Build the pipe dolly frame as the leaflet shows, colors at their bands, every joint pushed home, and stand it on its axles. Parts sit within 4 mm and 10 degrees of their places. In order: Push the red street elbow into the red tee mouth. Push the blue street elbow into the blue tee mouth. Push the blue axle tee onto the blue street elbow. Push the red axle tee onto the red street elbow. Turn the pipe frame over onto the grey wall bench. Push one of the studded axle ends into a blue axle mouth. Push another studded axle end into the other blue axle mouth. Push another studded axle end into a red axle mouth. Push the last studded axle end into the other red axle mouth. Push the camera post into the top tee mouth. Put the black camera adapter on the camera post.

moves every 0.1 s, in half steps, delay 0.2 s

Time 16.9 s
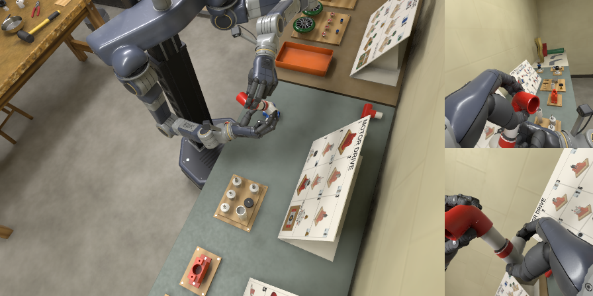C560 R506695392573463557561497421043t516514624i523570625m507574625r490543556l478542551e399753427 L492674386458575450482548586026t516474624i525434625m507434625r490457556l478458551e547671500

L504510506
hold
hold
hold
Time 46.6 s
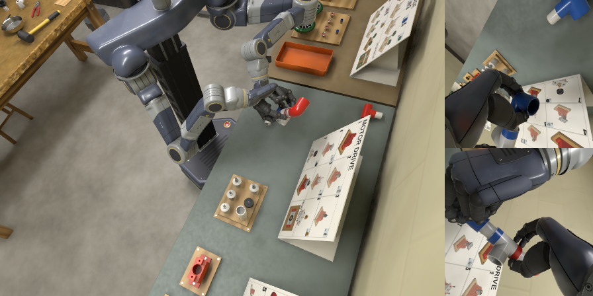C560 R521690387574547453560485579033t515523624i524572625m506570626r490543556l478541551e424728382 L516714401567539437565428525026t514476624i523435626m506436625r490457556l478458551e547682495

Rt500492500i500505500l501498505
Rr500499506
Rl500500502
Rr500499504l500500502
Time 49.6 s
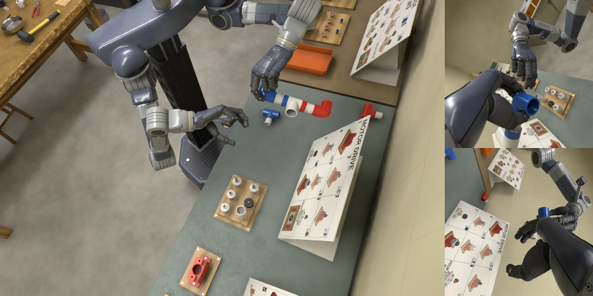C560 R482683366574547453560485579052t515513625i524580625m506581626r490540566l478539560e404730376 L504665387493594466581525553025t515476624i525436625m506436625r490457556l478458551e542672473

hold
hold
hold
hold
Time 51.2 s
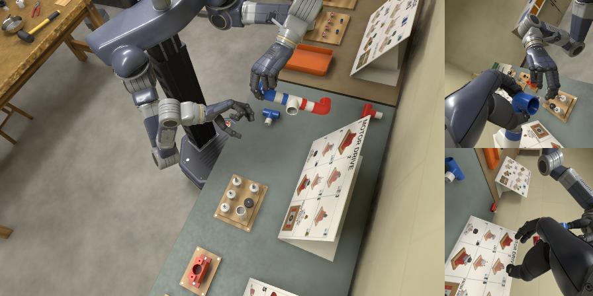C560 R488696382566563460560488579052t515513625i524580625m506581626r490540566l478539560e408732379 L504665387493594465581526553026t516477625i523436625m505437625r490457556l478458551e542672473

R534568591523492541500
R534570591524492543500
R534572591522492543500
R536570591523492541500
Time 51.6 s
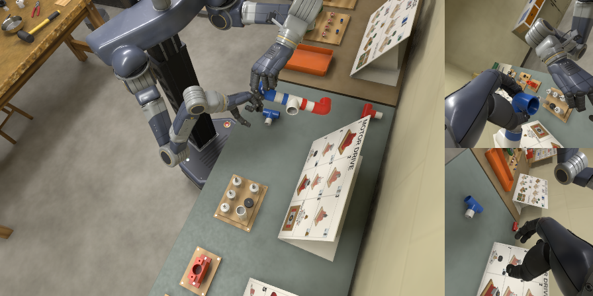C560 R495713402544586475558493581052t515513625i524580625m506581626r490540566l478539560e418731381 L504665387493594465581526553026t516477625i522436625m505437625r490457556l478458551e542672473

R534572589523492539500 Lt501467488
R534574589520492536500
R533574586517494533500
R529572579515496526500
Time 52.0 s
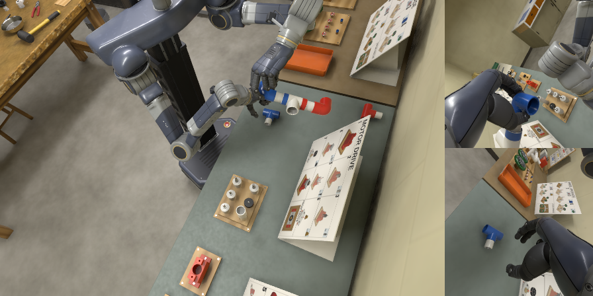C560 R502730423516598492555498584052t515513625i524580625m506581626r490540566l478539560e428731387 L504665387493594465581526553025t516477624i523436625m505437625r490457556l478458551e542672473

R523568566511496518500
R514556542508498509500 L497498501
R505542518 Lt500468488i498520492
R499522504
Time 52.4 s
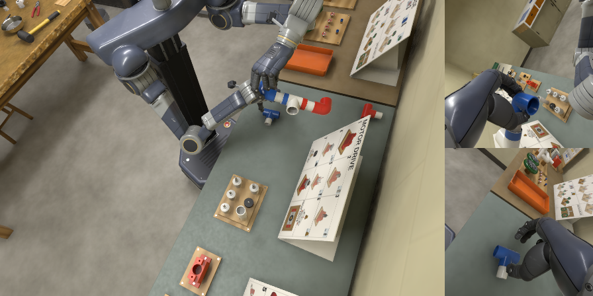C560 R507745437500600500553500585052t515513625i524580625m506581626r490540566l478539560e433733394 L505665387493594465581526553025t516476624i523436625m505437625r490457556l478458551e542672473

R498506499500500500500
hold
hold
hold
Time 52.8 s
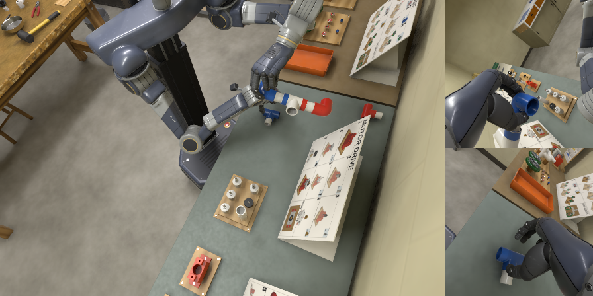C560 R507748438500600501553499585052t515513625i524580625m506581626r490540566l478539560e432734395 L504665387493594465581526553025t515477624i523436625m505437625r490457556l478458551e542672473

hold
hold
R496496499
hold
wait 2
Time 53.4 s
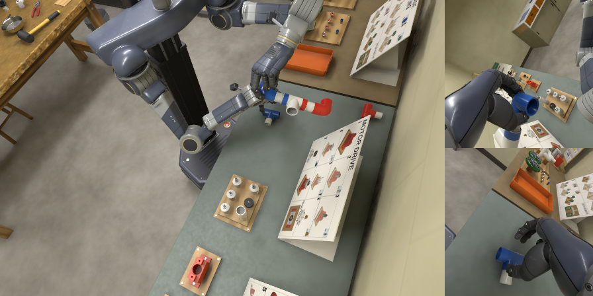C560 R507747437500600501553499585052t515513625i524580625m506581626r490540566l478539560e432734395 L505665387493594465581526553025t515477624i523436625m505437625r490457556l478458551e542672473

R494518500
R492536499501500498500
R492548499
R494552500
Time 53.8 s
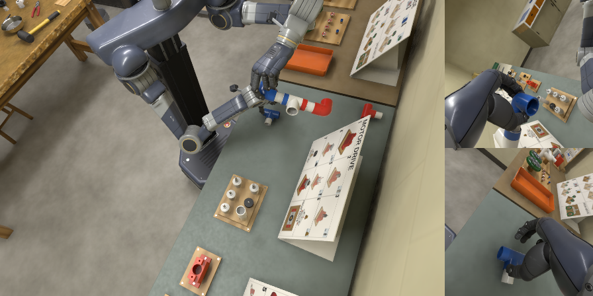C560 R506751437501600501553499585052t515513625i524580625m506581626r490540566l478539560e429736396 L505665387493594465581526553025t515477624i523436625m505437625r490457556l478458551e542672473

R497544501
R497530501e492506499
R497514501
hold
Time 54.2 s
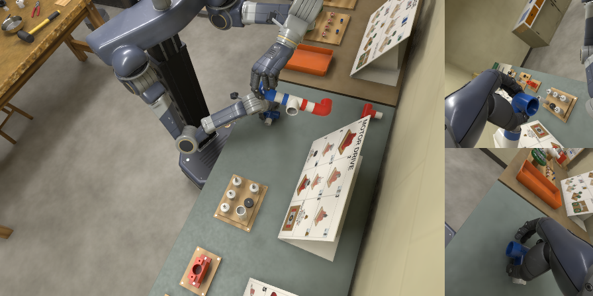C560 R506761437501600501553499585052t515513625i524580625m506581626r490540566l478539560e425739397 L505665387493594465581526553025t515477624i523436625m505437625r490457556l478458551e542672473

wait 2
Rt500505500i500495500m500494500
hold
Rt500505500i500495500m500494500
Rt500504500i500495500m500494500
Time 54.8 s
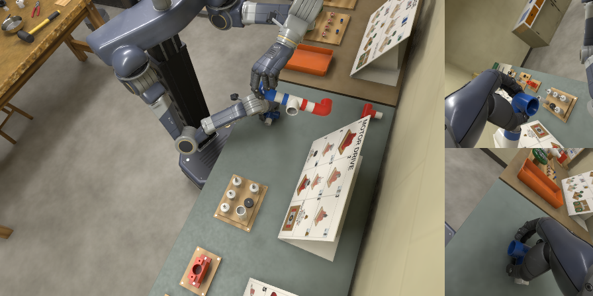C560 R506761437501600501553498585047t515516625i524578625m506577626r490540566l478539560e425739397 L505665387493594465581526553025t515477624i523436625m505437625r490457556l478458551e542672473

Rt500504500i500495500m500494500
Rt500504500i500495500m500494500
Rt500505500i500495500m500494500 Lt500468489i498519493m501513494
Rt500500499i500495500m500499499
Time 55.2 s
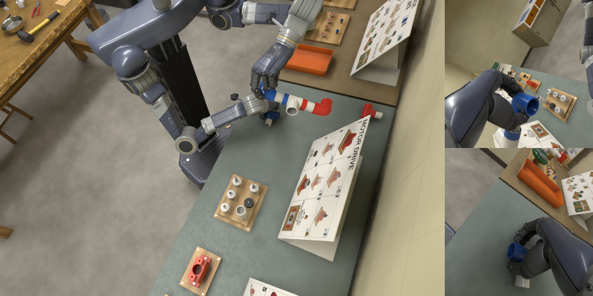C560 R506761437501600501553498585035t515520625i524571625m506570626r490540566l478539560e425739397 L505665387493594465581526553025t515477624i523436625m505437625r490457556l478458551e542672473

Ri500495500
Ri500495500
Ri500495500
Rt501510499i500496499m500496499r500500499
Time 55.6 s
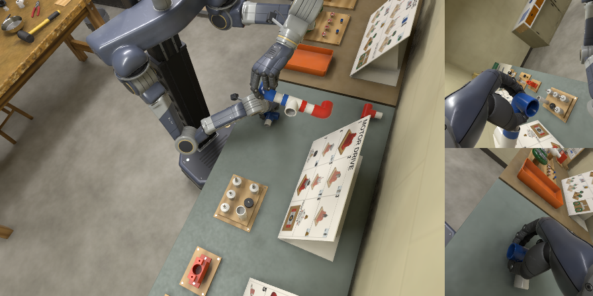C560 R506761437501600501553498585033t515520624i524565626m506569625r490540566l478539560e425739397 L505665387493594465581526553025t513477624i525437625m507436625r490457556l478458551e542672473

Rt502523495i499492497m500490497r500500497l501501498 Lt503468489m499513494
Rt503533490i498486494m499486494
Rt503532490i497485494m499486494r500500497l501501497
Ri497483494m499484494r500500497
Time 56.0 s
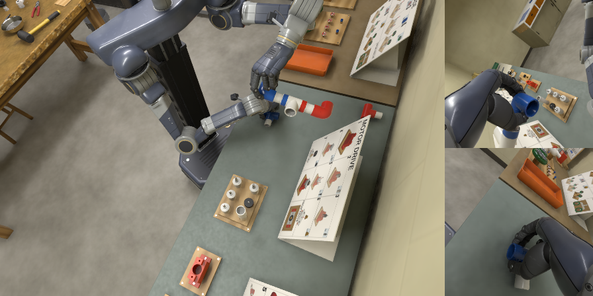C560 R506761437501600501553498585029t515522624i524564625m506568625r490540564l479539558e425739397 L505665387493594465581526553025t513477624i525437625m507436625r490457556l478458551e542672473

Rt503532489r500500497l500500498
Rm500486495r500500497l500500498 Lt504468489
Rr500500497l500500498
hold
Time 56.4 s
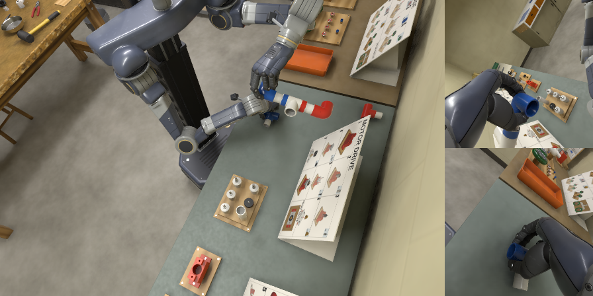C560 R506761437501600501553498585027t515523624i523564625m506567625r490540561l479540555e425739397 L505665387493594465581526553025t513477624i525437625m507436625r490457556l478458551e542672473

Rm499485494r500501497l500501498
hold
R497496501 L495500503
R497482501r499501499l500501498 L492512506
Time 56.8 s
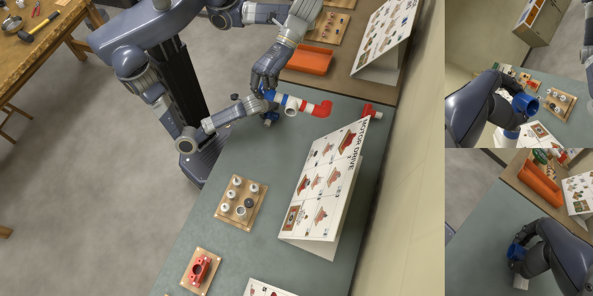C560 R506761437501600501553498585027t515523624i523564625m506567625r490541558l478541553e425739397 L505665387493594465581526553025t514477624i525437625m507436625r490457556l478458551e542672473

R497460501 L487528513499500497500t504468489
R498434506495496490500 L481550521497500495500
R500416515488494477500t502532489r500501499 L474566527496500492500e513548538
R497412522481492462500 L466580533494500492500e511556544
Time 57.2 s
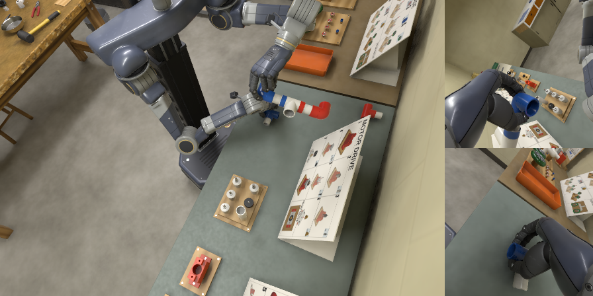C560 R506755437502600501552498585027t515523624i523564625m505567625r490542556l478542551e427737396 L503669389494593465581525552025t515477624i525437625m507436625r490457556l478458551e543677476

R495414528474492452500 L463590536494500492500e507566544
R495422528473490447500 L464586535494500492500e502562540
R497432528473488445500 L470576528496500494500e498554537
R496436524472490445500 L478556522497500497500e497540530
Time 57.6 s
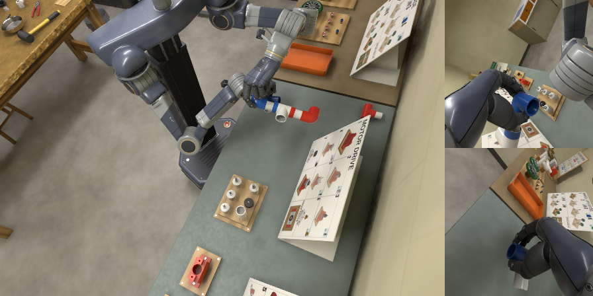C560 R507736442533593486546497589027t515523624i523564625m505567625r490543556l478542551e429735394 L496688395499592461583523552026t515477624i525437625m507436625r490457556l478458551e545690486

R494438519472490445500 L482538515497500497500t504467489i496519493
R489440509472490445500 L489520509
R483442494473490447500 L495506503501500498500
R474462475475490452500 L497498501
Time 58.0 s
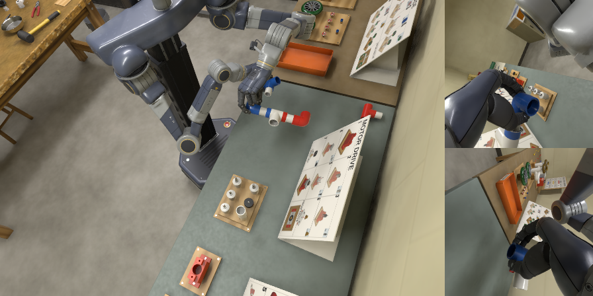C560 R508721446569567473538499593027t515523624i523564625m505567625r490543556l478542551e425738395 L492700400501591459583522551026t516477624i524436625m507436625r490457556l478458551e544697491

R468486456476490457500
R467494452479492462500e369558569
R471496459486494470500e393548598
R478498464490496480500e424534618
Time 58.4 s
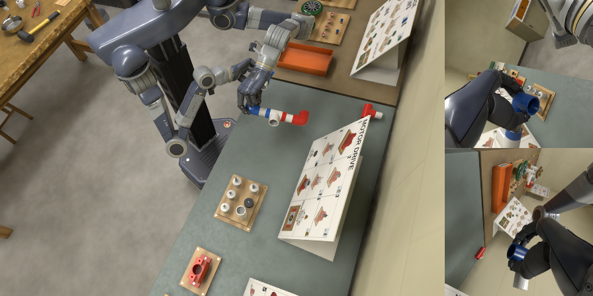C560 R503713439589533469531504595027t515523624i523564625m505567625r490543556l478542551e402748403 L492700400501591459583522551026t517477624i524436625m507437625r490457556l478458551e544697491

R482500465489498482500e454520655
R484498465489498482500e482504673
R484494463494498487500
R484494465
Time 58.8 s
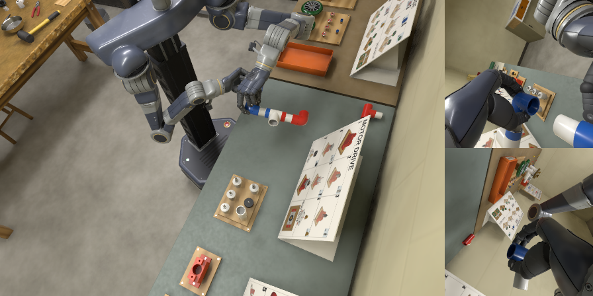C560 R499712431594514470530506595027t515523624i523564625m505567625r490543556l478542551e391752436 L492700400501591459583522551026t517477624i524436625m507437625r490457556l478458551e544697491

R488496471498500499500t501532489
hold
Lt501467489
hold
